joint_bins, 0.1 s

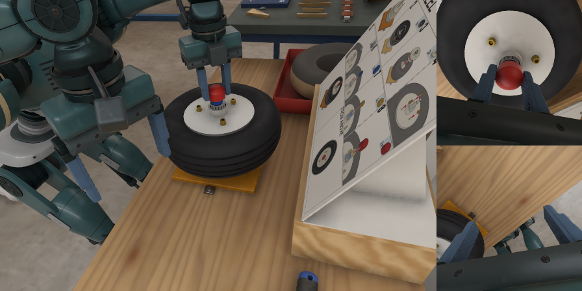R joints 132 52 -115 91 -66 99 -115, 460 -311 255, 1 0 -100, -50 -87 -1, 97. L joints 103 9 -86 76 -79 99 -163, 478 -13 194, 1 -1 -100, 78 63 0, 37. Torso joints 260. Base. Camera 685 -541 529, -29 70 -65, 95 30 -10

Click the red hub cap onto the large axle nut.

128 128 128 128 128 128 128 225 128 129 128 129 128 128 128 0 128 128 128 128
